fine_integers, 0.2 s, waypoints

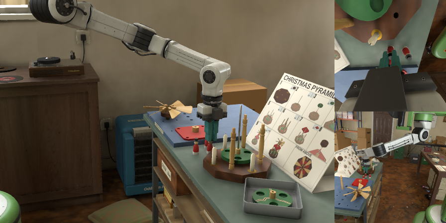R 832 88 65, 0 0 -100, -89 -46 0, 11. Base. Camera 752 -1243 571, -5 95 -30, 100 6 1
83196,8818,6463,26877,-16262,29,1101,0,0,0

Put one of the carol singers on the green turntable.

83154,8836,6299,26916,-16180,34,0,2,11,0
